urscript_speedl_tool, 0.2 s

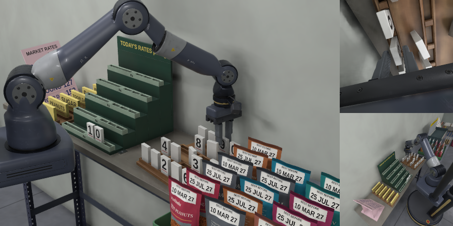R 159 692 1508, 1 100 0, -81 1 -58, 27. Base. Camera 762, -1 37 93, 100 2 0

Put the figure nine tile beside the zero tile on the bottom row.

speedl(in_tool([-0.001, 0.001, 0.001, 0.01, -0.04, 0.00]), a=5)
rq_move(255)
set_base([0.000, 0.000, 0.00])
